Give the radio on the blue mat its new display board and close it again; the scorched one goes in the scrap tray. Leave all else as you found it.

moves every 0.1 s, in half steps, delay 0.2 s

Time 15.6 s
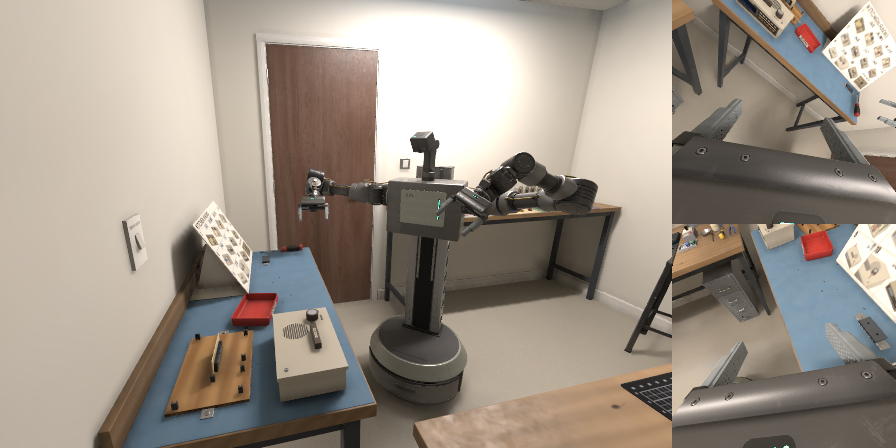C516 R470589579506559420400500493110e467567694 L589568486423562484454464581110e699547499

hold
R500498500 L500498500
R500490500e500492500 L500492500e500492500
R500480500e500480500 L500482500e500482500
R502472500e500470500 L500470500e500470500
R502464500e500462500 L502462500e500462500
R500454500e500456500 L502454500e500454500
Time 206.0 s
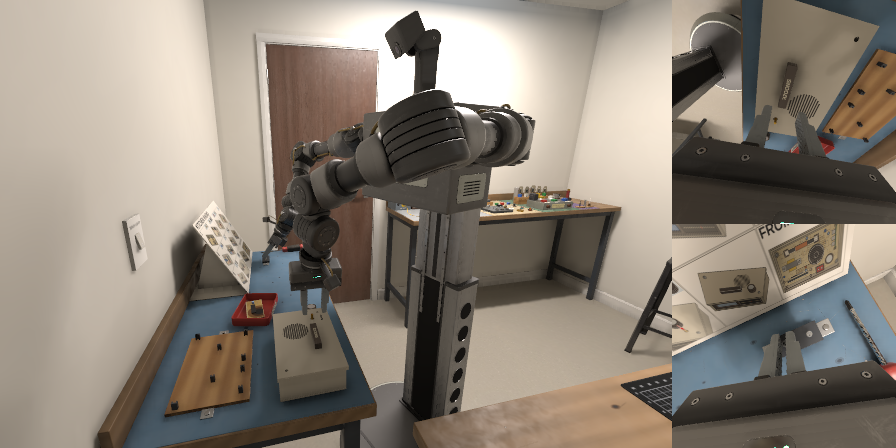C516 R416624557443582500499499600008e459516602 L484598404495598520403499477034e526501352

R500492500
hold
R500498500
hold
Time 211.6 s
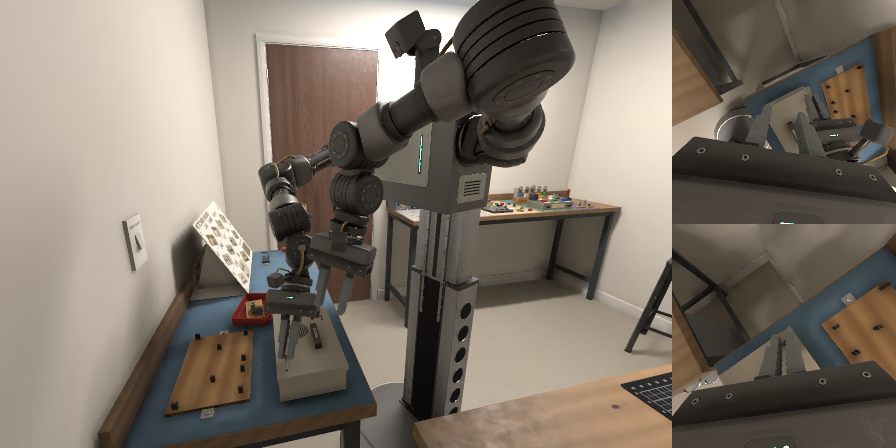C516 R471608374490582443401499517008e454530469 L494576370478597488410485541034e545477342

R500510500
R500510500
R500512500
R502514500
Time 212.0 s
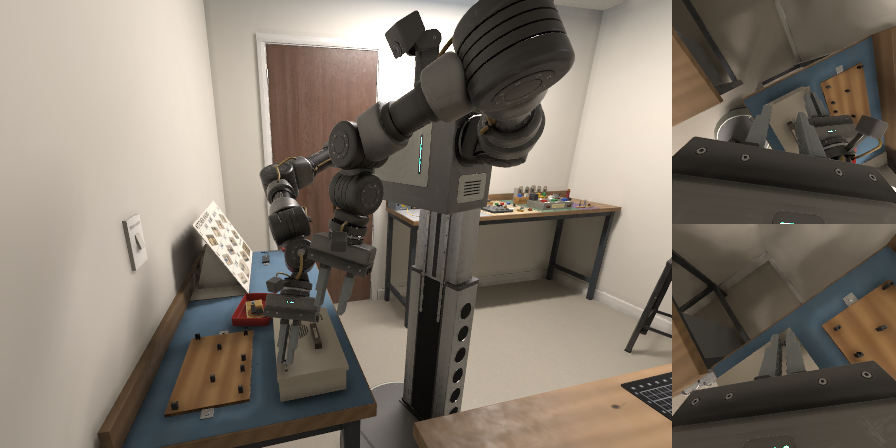C516 R471610374489582443401499517008e455532468 L494576370478597488410485541034e545477342

R500516500
R500514500
R500508502
hold
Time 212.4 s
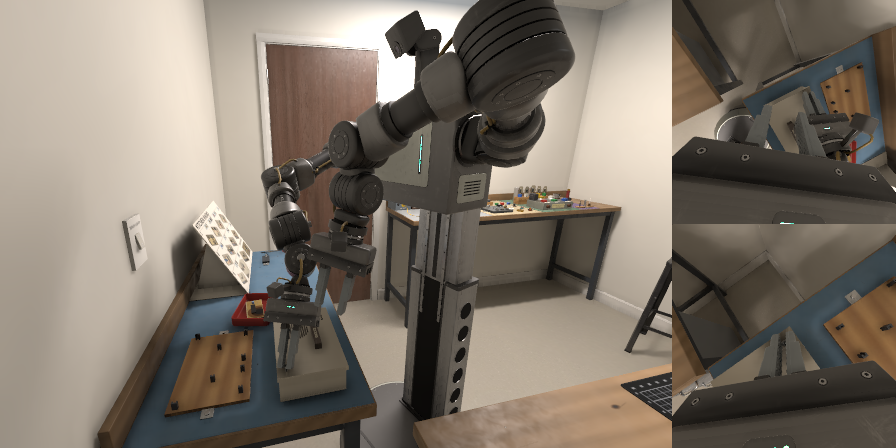C516 R471613374489582443401499517008e456533468 L494576370478597488410485541034e545477342

hold
R500500500
R500500500502500500500
hold
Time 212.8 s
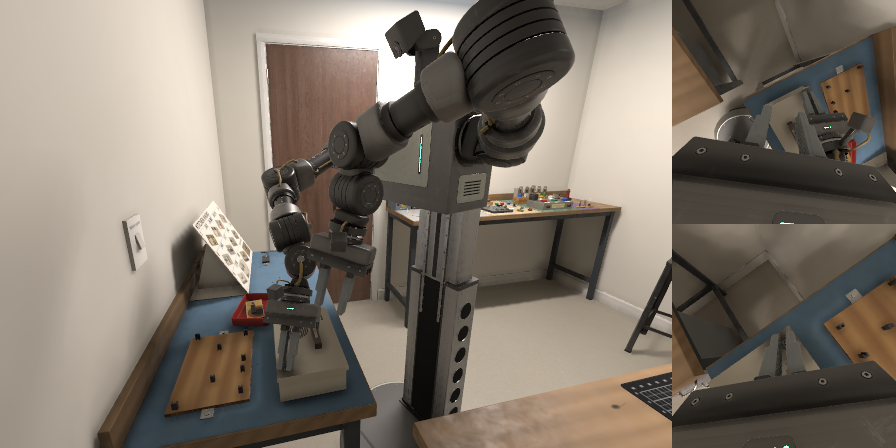C516 R471613374489582443401499517008e456534468 L494576370479597488410485541034e545477342

hold
hold
hold
R502498500500500500512
hold
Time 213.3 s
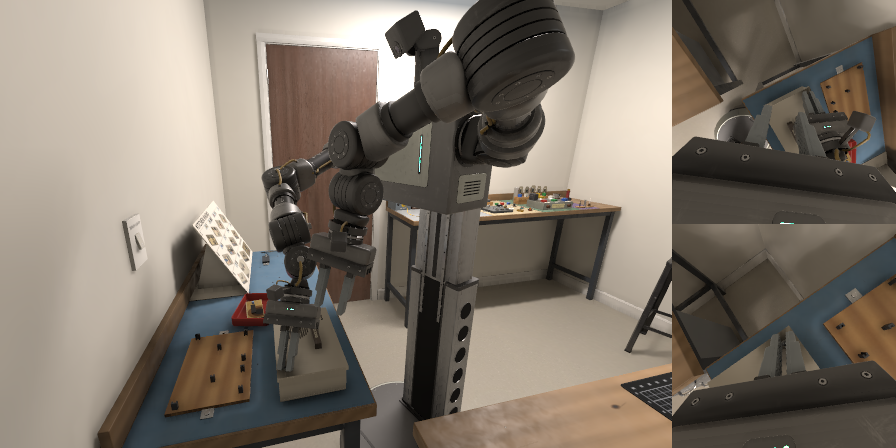C516 R471613374489582444401499517008e456533468 L494576370479597488410485541034e545477342

hold
hold
hold
hold
R498486502
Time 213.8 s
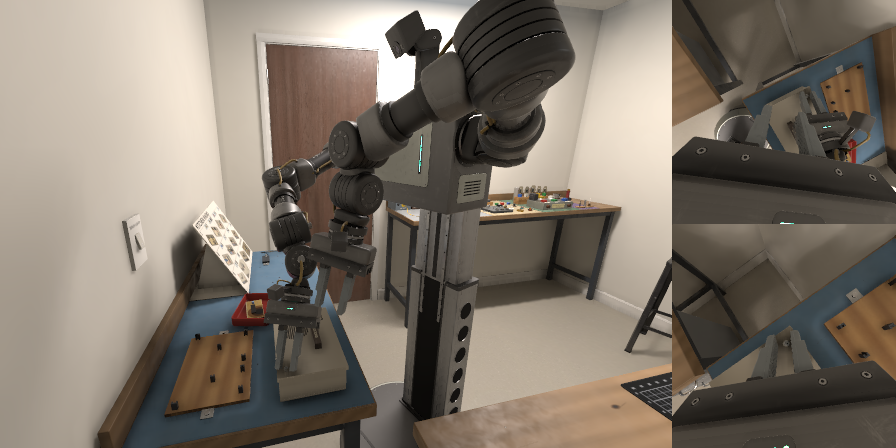C516 R471613374489582444401499517020e456533468 L494576370478597488410485541034e545477342

R498472508
R488470538500510500500
R479480573500520500500
R469492605500528500500e445502570
R465502621498530500500e446508580
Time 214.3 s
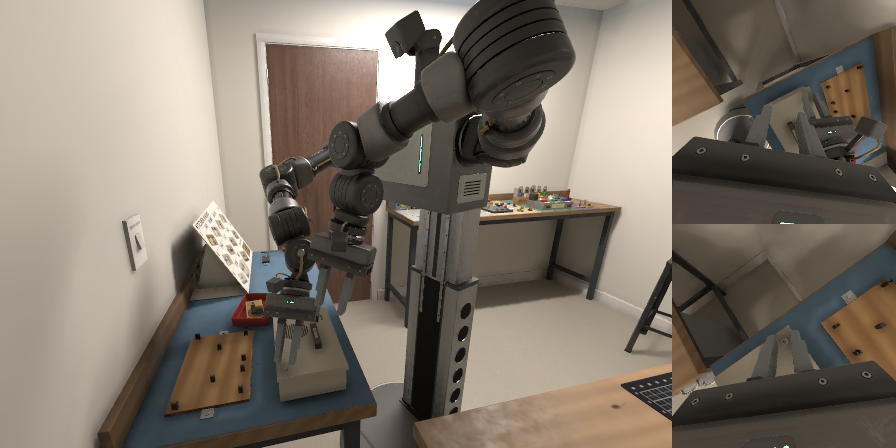C516 R470609376488582444402499519020e453531470 L494576370478597488410485541034e545477342

R464508627500532500500
R464510627500534500500
R464508627500534500500
R464510627500534500500
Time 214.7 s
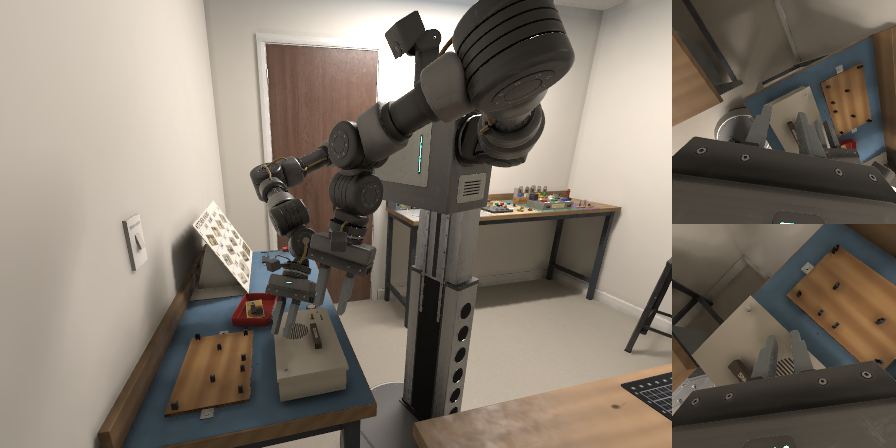C516 R463609401476582448408499540020e441533489 L493576370479597488410485541034e545477342

R464510629500534500500
R464510629500534500500
R464510627502534500500e483508563
R464510629502534500500e485504561
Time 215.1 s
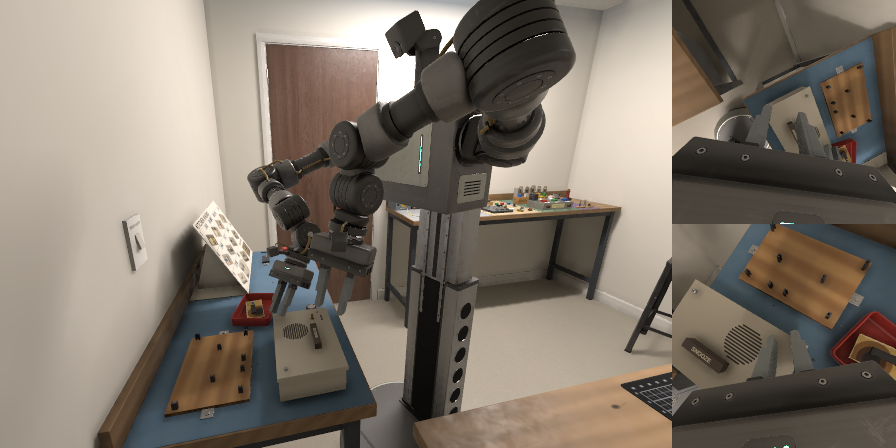C516 R456610426465581454420500560020e436537505 L494576370478597488410485541034e545477342

R464510627500534500500e482482549
R466510629500534500500e479456529
R464510629500534500500e476432509
R462510630502536500500e480440507
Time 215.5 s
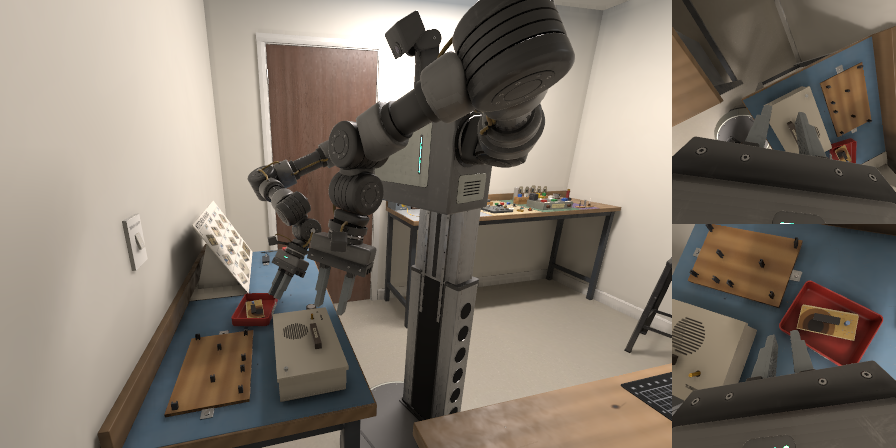C516 R449612451456581462435500576020e432534515 L494576370479597488410485541034e545478342

R462510630502536500500e485452515
R464510631502534500500e490468534
R464510635502534500500
R464510631502534500500
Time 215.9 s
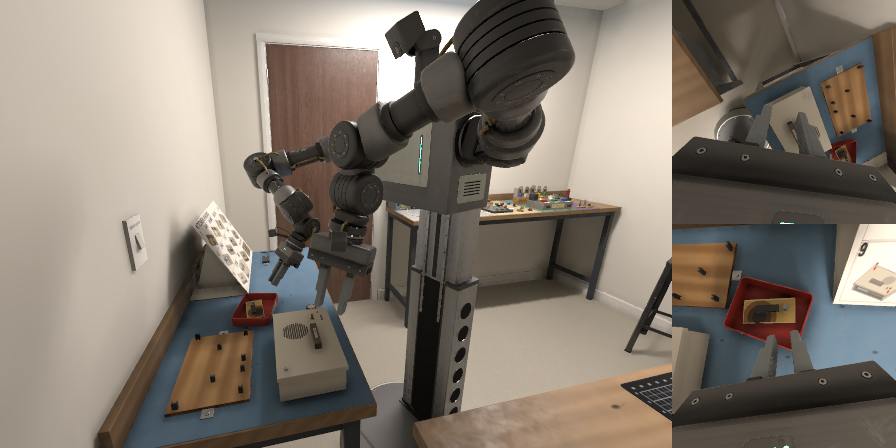C516 R443613472449581472452500588020e429525517 L494576370478597488410485541034e545477342

R464510633500536500500e504502632
R468510631500534500500e520506671
R468508629500534500500e537500698
R470508629500532500500e561486703
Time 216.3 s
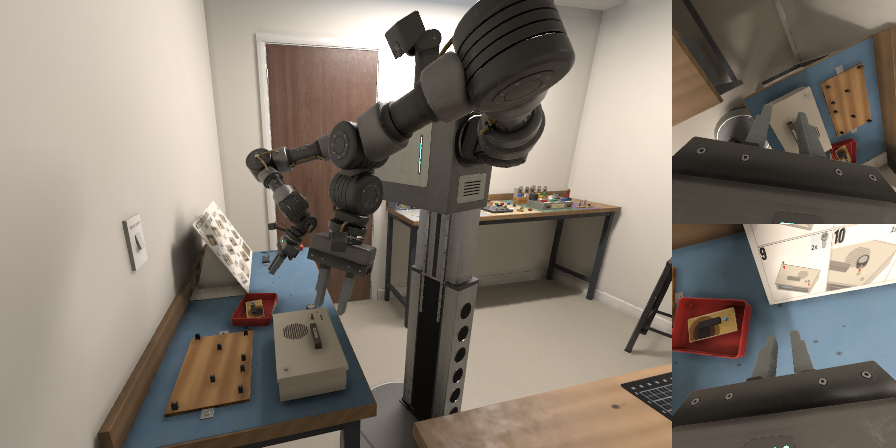C516 R435615501444581486476500597020e429524545 L493576370479597488410485541034e545477342

R468506627500532500500e574478686
R468504629500532502500e575470656
R468504625498532502500
R468504625498532500500
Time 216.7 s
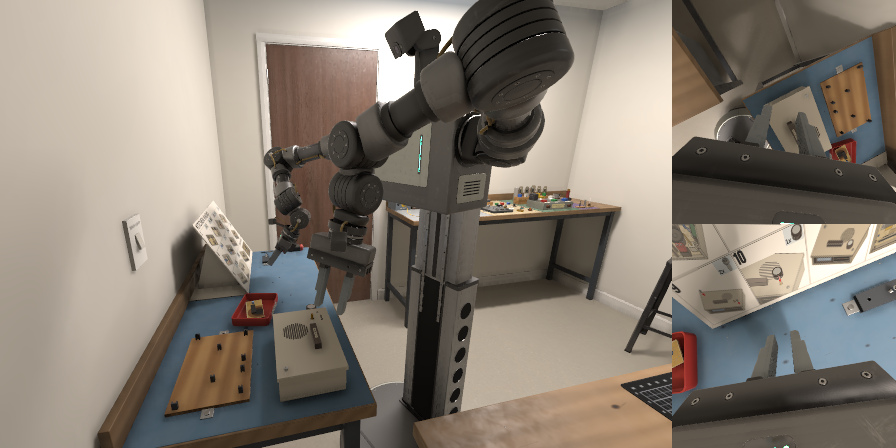C516 R429617527442582500499500600020e441520580 L493576371478597488410485541034e545477342

R471504615498530500500
R475506605500528500500
R480506587500524500500
R485504569500518500500
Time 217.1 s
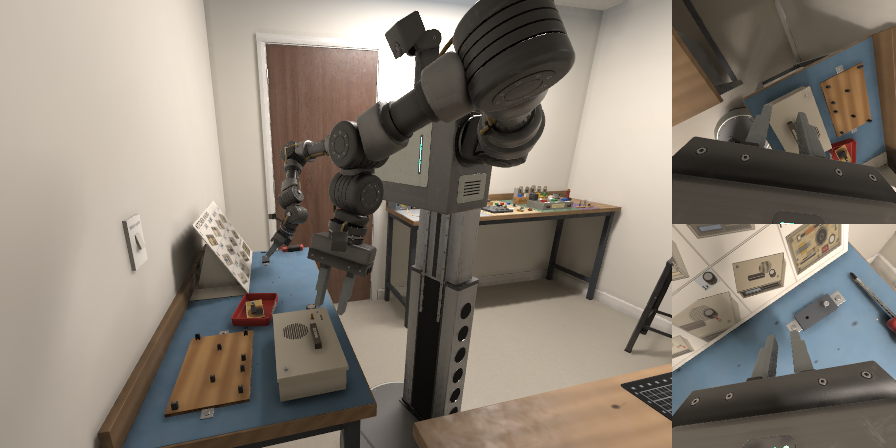C516 R423618548443581510518500598020e450516593 L494576370478597488410485541034e545477342

R490502548500512500500
R495500528500508500500
R497500514
hold
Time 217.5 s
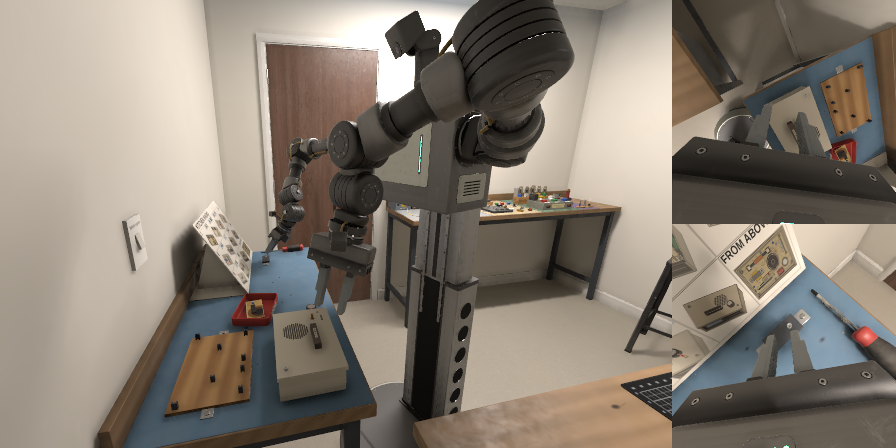C516 R420619563445581518531501595020e456513600 L494576370478597488410485541034e545477342

hold
hold
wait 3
R496500500
R492502502
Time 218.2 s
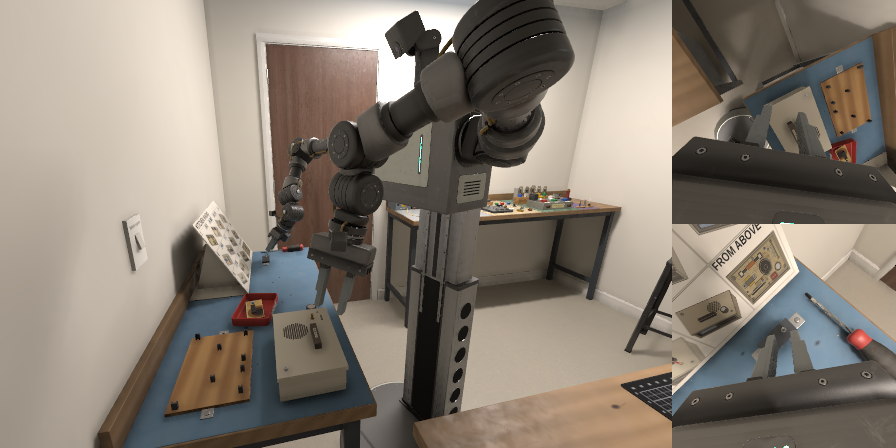C516 R420619564445581518532501595020e456512600 L494576370479597488410485541034e545477342

R486506503
R482508505
R480508507
R482508507
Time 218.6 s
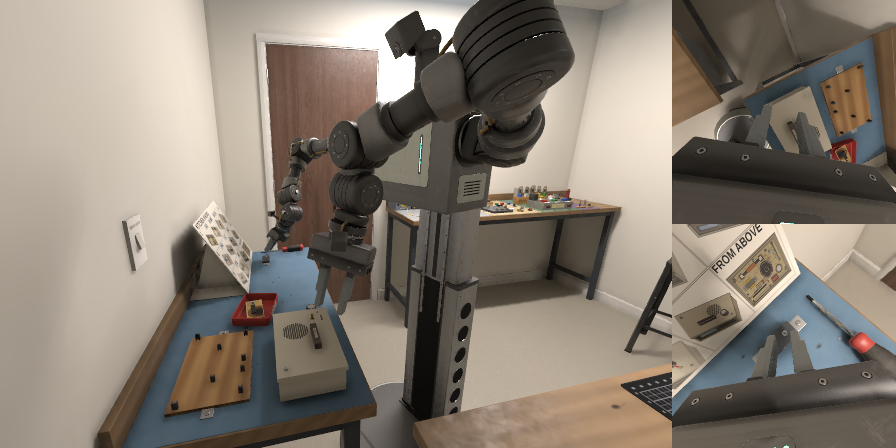C516 R417620565445582518532500595020e455513599 L494576370479597488410485541034e545477342

R484510505
R488512503
R494512502
R500512500
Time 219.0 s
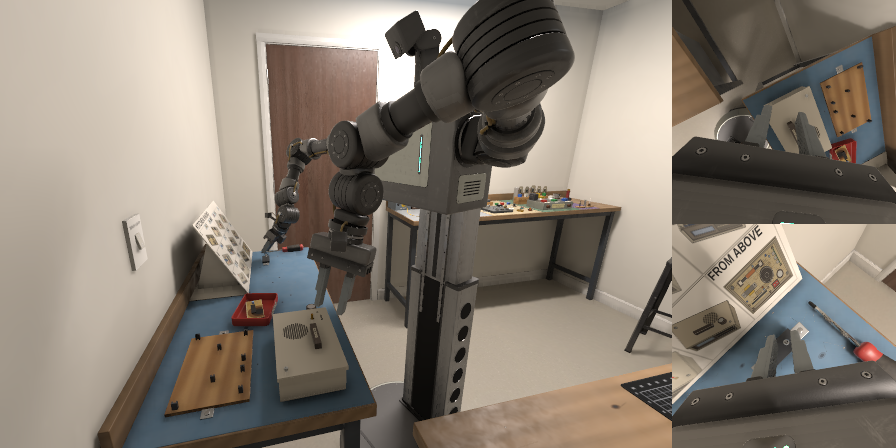C516 R414621566445581518532501595020e455513599 L494576370479597488410485541034e545477342

R502510500
R500510500
R500510500
R500510500
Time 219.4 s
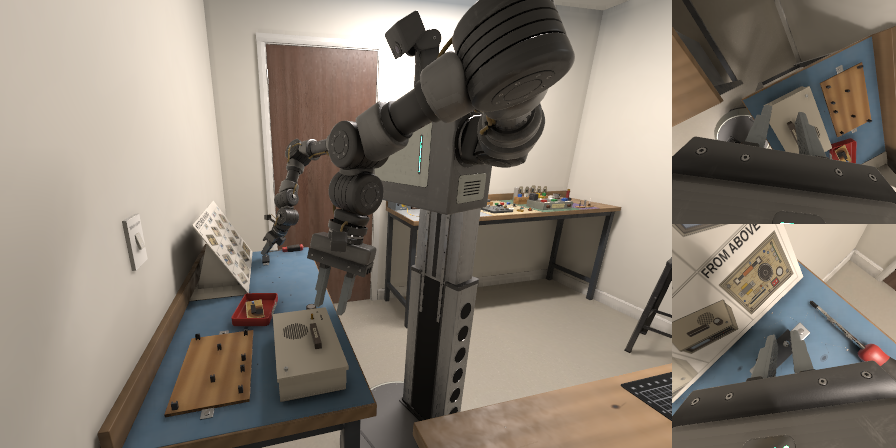C516 R414624566445581518532501595020e454514598 L494576370479597488410485541034e545477342

hold
R500504500
hold
hold
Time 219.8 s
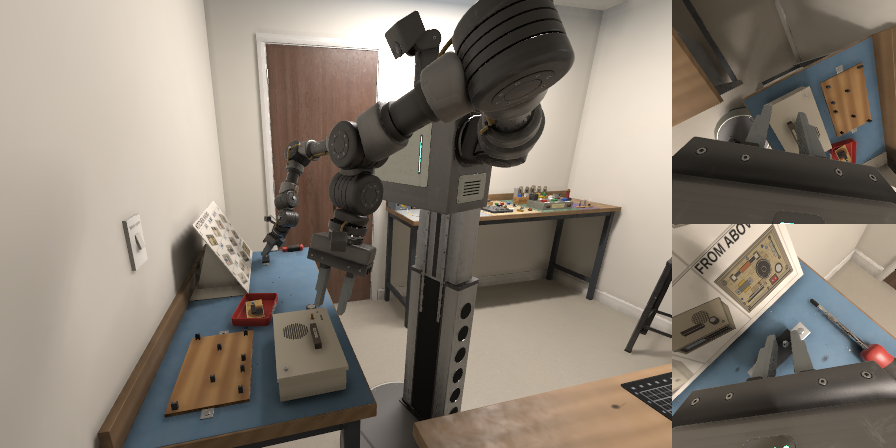C516 R414625566445581518532501595020e453516597 L494576370479597488410485541034e545477342

hold
R502498500500500500480
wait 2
R500500500
hold
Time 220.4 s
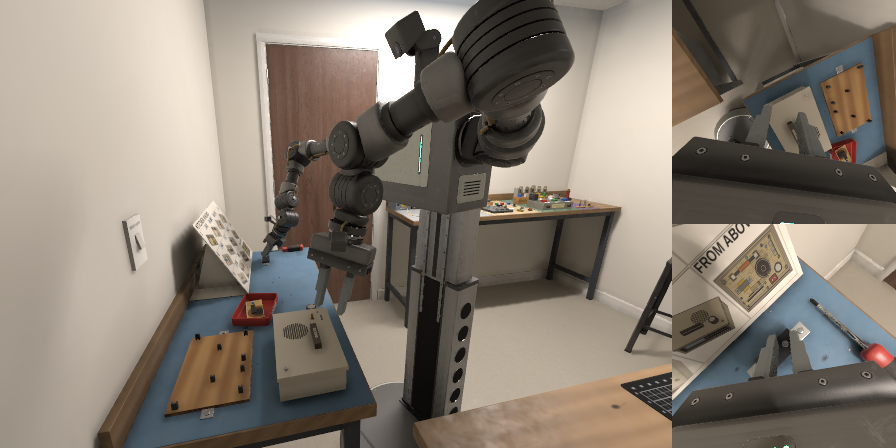C516 R414625566445581518532501595008e453516597 L494576370479597488410485541034e545477342

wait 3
R500498500
R500494500
R500488500
R500486500
R500486500
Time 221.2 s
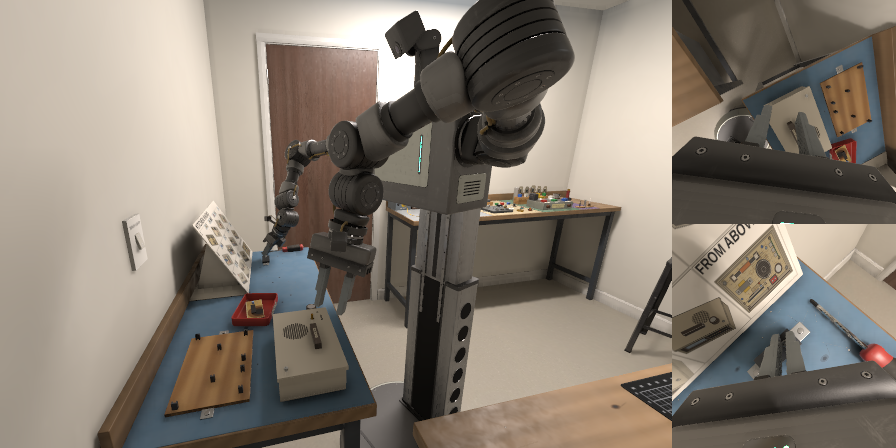C516 R414625566445582518532500595008e454515597 L494576370479597488410485541034e545477342

R500488500
R500490500
R500492500
hold
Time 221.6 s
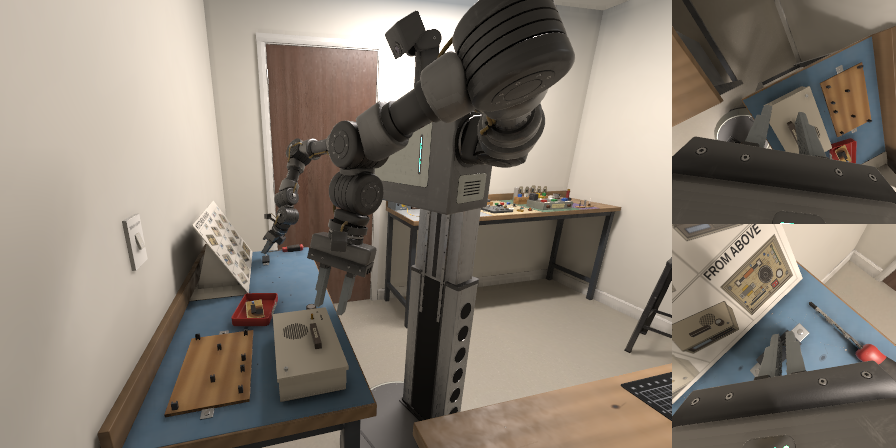C516 R414622566445581518532501595008e455514598 L494576370479597488410485541034e545477342

hold
hold
R500490500
R502482496
R507476484500496500500
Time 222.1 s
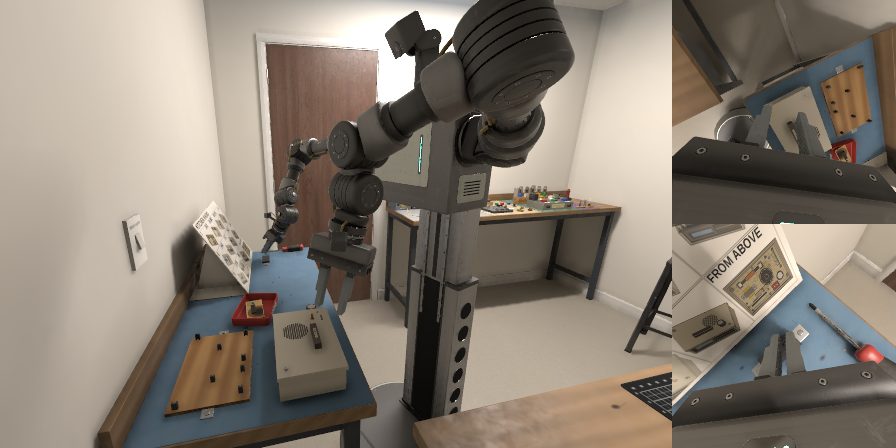C516 R414622566445581518532501595008e455513599 L494576370479597488410485541034e545477342

R516476467500488500500
R531478435500476500500
R544484410500466500500
R553490390500458500500
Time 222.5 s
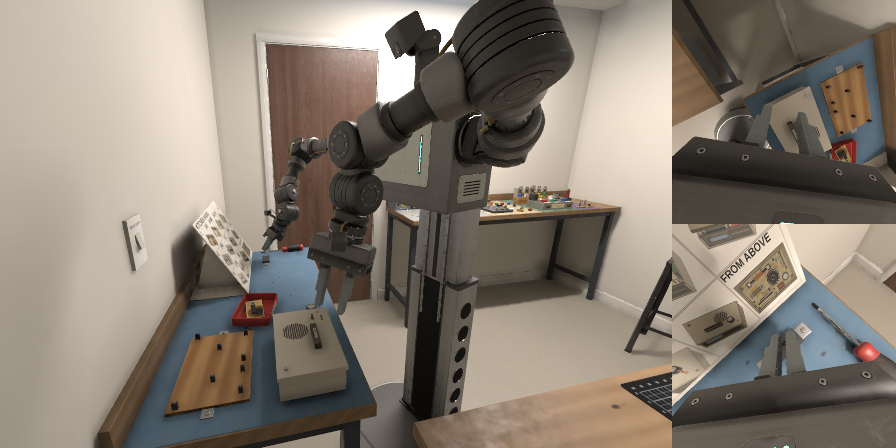C516 R415618563445582516529501596008e456512600 L494576370479597488410485541034e545477342

R555490384500456500500
R557490382498456500500
R559490385498456500500
R559490385498456500500e476542461
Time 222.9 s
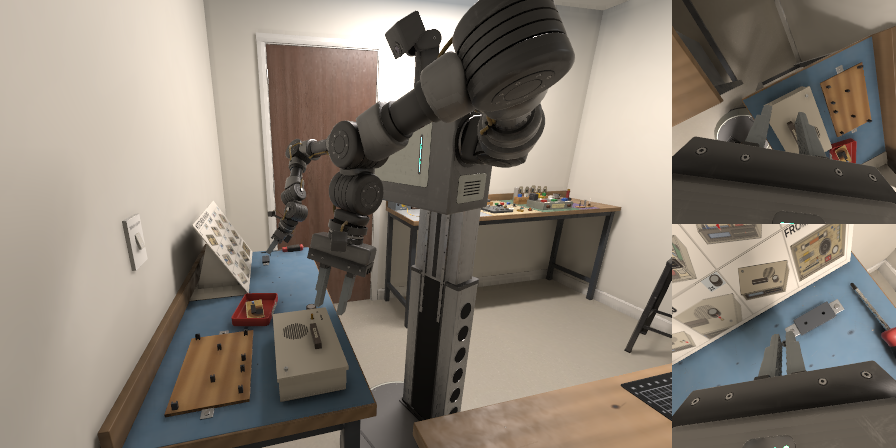C516 R425615544442582502504500600008e454515597 L494576370479597488410485541034e545477342

R559488383500454502500e474552453
R555488384500456502500e478560451
R557490386500456500500e486566451
R557488382498456500500e486564447
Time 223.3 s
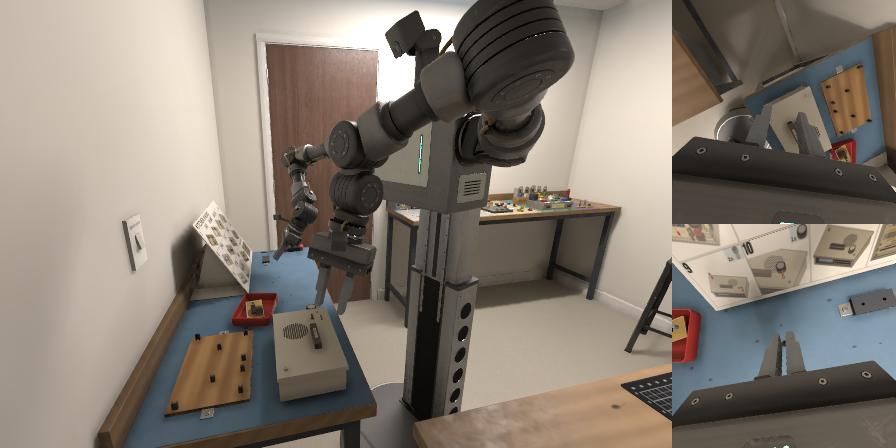C516 R437613521444582484474501597008e449523590 L494576370478597488410485541034e545477342

R559488385498456500500e481556437
R561488383498454500500e464536416
R561490383500454500500e435496381
R565490383500456500500e415456338
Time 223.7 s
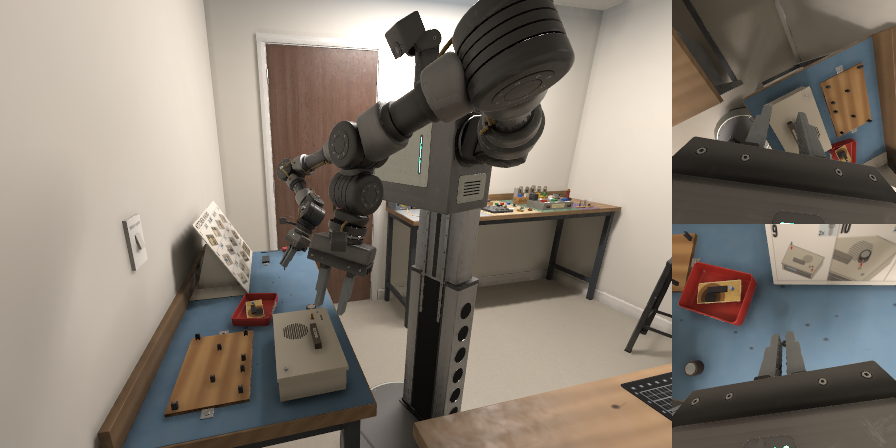C516 R450611496452581467444501583008e444537574 L494576370479597488410485541034e545477342

R565490387500456500500e409420288
R565492391502456498500e429404255
R561494399502456500500e466408268
R561492399502458500500e495436304
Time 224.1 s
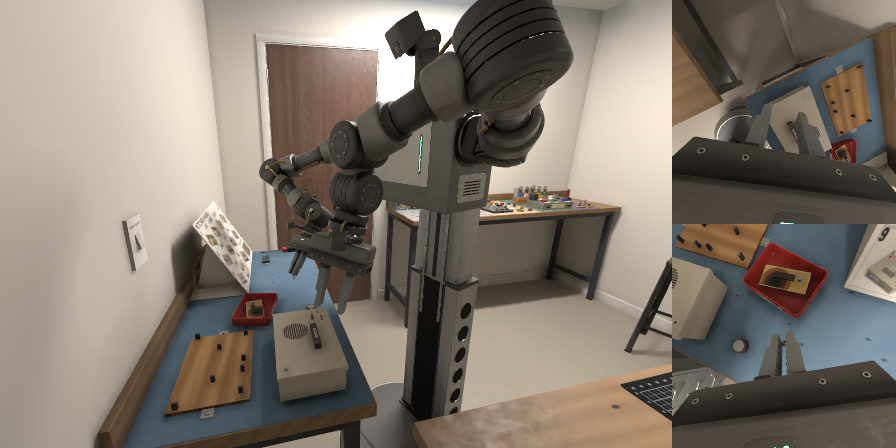C516 R461608475463581454424502565008e432531549 L493576371479597488410485541034e545477342

R563492397502456500500e513470354
R556490402502460500500e518506413
R550492412502464500500e519510435
R541492428500472500500e514502447
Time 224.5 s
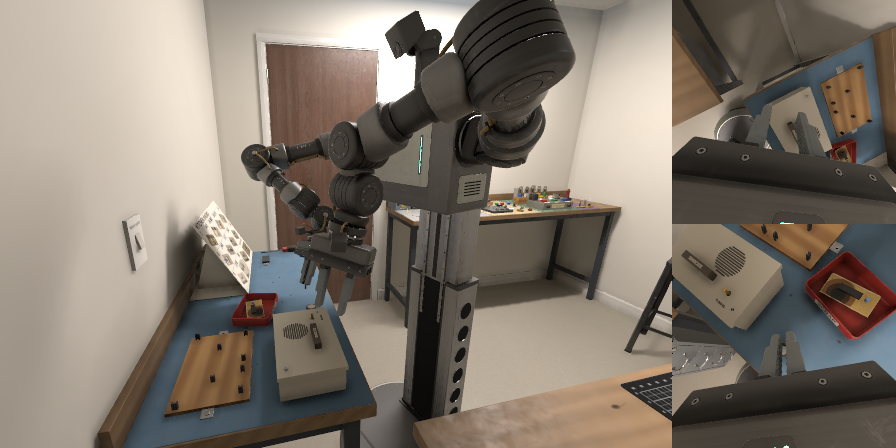C516 R475607452479581445407501536008e429520508 L494576370479597488410485541034e545478342

R535494441500478500500e512496454
R524494459500484500500e505496472
R515496475500490500500e505498482
R506498490e500498492
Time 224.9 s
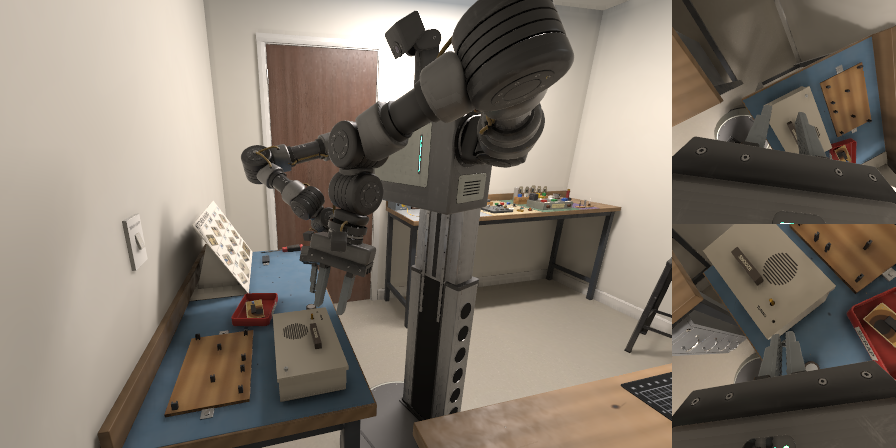C516 R483605438490582443402500518008e432520499 L493576370479597488410485541034e545477342

R502500498498498500500e500498500
Re496498504
hold
R500498500
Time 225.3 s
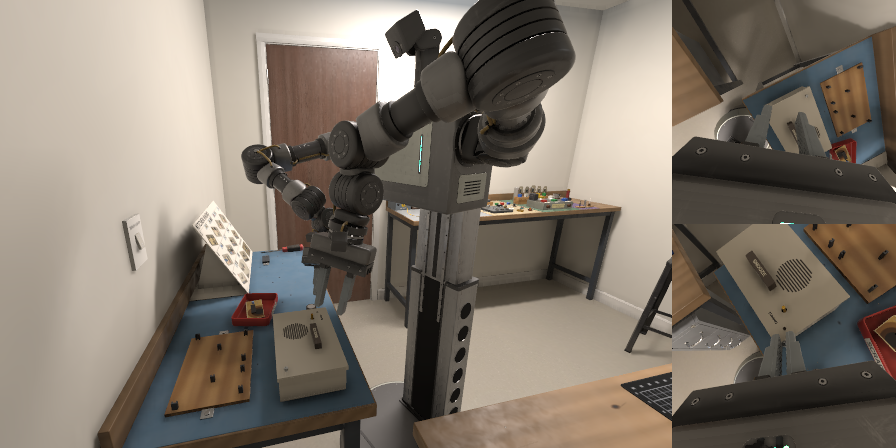C516 R484605436491581443401500515008e433519498 L494576370478597488410485541034e545477342

hold
hold
hold
R500502496
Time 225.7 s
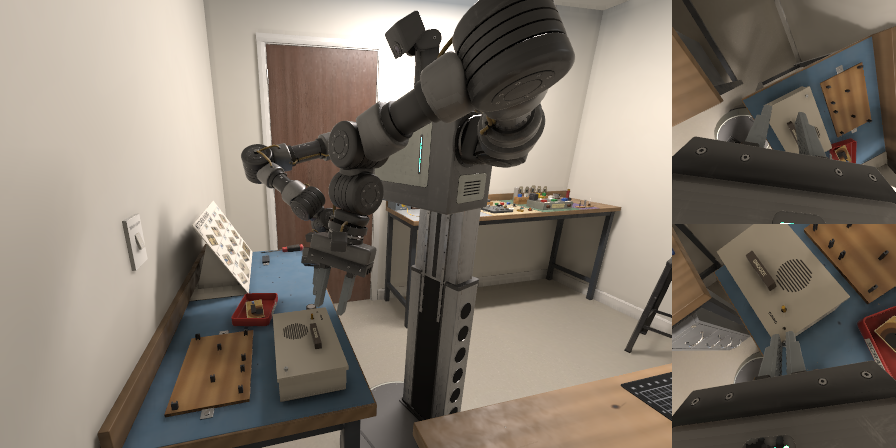C516 R484605436492581442401501515008e432519498 L494576370479597488410485541034e545477342

R498502490
R497504484
R497504478502500500500
R497506476
R497506476
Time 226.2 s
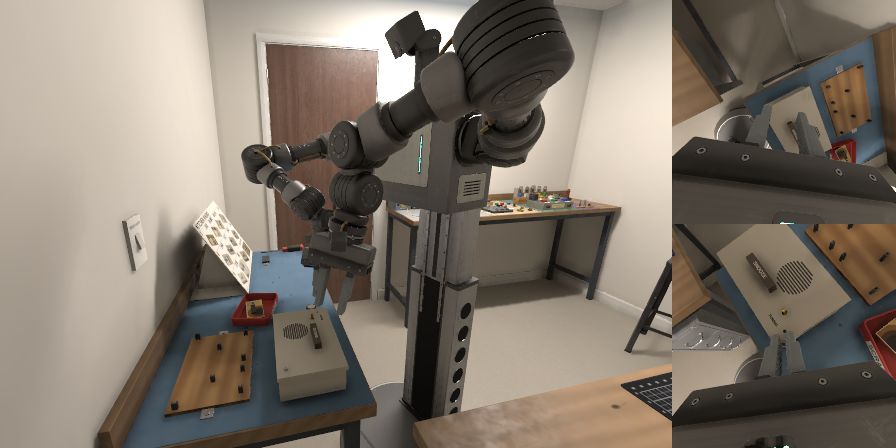C516 R484606434492581442401501515008e433519497 L494576370479597488410485541034e545477342

R497508480
R497510486
R498510494
R500510498
